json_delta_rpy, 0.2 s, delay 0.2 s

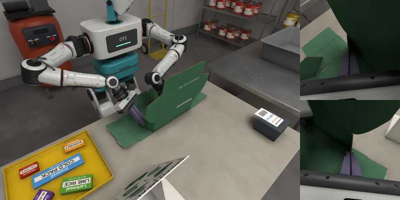R 508 -147 54, 55 28 -79, 40 -91 -5, 2. L 532 106 51, 31 57 -76, 81 -57 -10, 2. Base. Camera 999 -524 734, -58 49 -65, 64 76 1

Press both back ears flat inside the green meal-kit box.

{"right": {"position": {"x": -2.3, "y": 11.7, "z": 0.2}, "rotation": {"roll": -1.4, "pitch": -0.2, "yaw": -10.7}, "grip": 0.00}, "left": {"position": {"x": -9.0, "y": 10.3, "z": 1.0}, "rotation": {"roll": -1.8, "pitch": -0.2, "yaw": -11.8}, "grip": 0.00}}
